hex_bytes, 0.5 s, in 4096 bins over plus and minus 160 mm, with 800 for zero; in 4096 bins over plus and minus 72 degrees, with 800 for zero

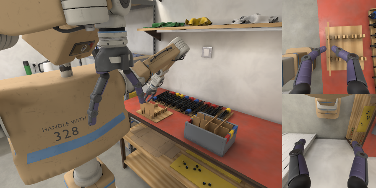R -59 179 344, 0 100 0, 74 0 67, 126, tips 0 -74 146, 0 74 147. L 26 509 1076, -32 88 36, 76 0 65, 12, tips 0 15 146, 0 -15 146. Base. Camera 1447, -1 39 92, 100 4 0

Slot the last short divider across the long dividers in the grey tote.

8008008008008008000008008008008008008007DE802843800800800F908007C37FD80083C805800800800
